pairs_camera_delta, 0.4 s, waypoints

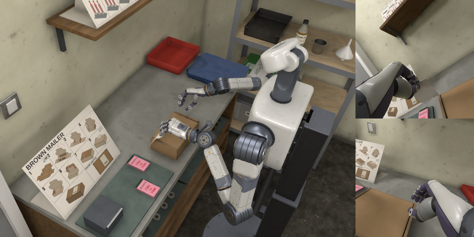R 33 -64 1798, -50 80 33, -82 -56 11, 23, tips 15 27 124, 21 66 126, 4 66 125, -12 67 122, -27 69 109. L -61 51 1600, -67 26 70, 59 76 28, 0, tips 16 -40 124, 22 -51 125, 5 -52 124, -12 -47 121, -27 -49 110. Base. Camera 1346, 5 -72 -69

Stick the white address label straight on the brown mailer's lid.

R: position x=+0 y=+0 z=+0 grip=+1 thumb thumb_x=+0 thumb_y=+0 thumb_z=+0 index index_x=+0 index_y=+0 index_z=+0 middle middle_x=+0 middle_y=+0 middle_z=-1 ring ring_x=+0 ring_y=+0 ring_z=+0 little little_x=+0 little_y=+0 little_z=+0 | L: position x=+46 y=-57 z=+64 rotation rx=+0.9 ry=-0.3 rz=+1.4 thumb thumb_x=+1 thumb_y=-7 thumb_z=-2 index index_x=-1 index_y=+7 index_z=-3 middle middle_x=+0 middle_y=+5 middle_z=-3 ring ring_x=+0 ring_y=+0 ring_z=+0 little little_x=+0 little_y=+0 little_z=+0
